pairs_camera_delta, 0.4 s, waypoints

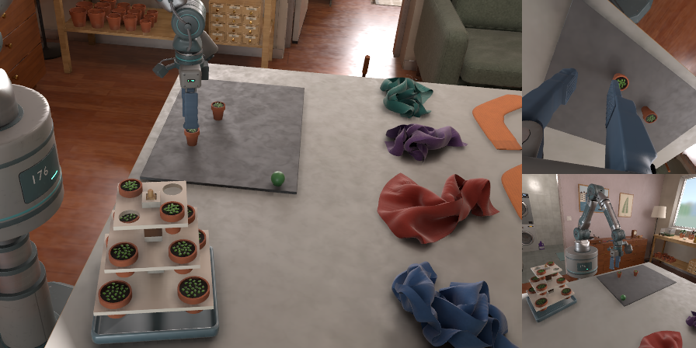R -177 -151 1438, -7 78 62, -17 -62 77, 50. Base. Camera 1679, 5 -82 -57

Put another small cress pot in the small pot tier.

position x=-4 y=-13 z=+65 rotation rx=+0.6 ry=-2.6 rz=-2.0
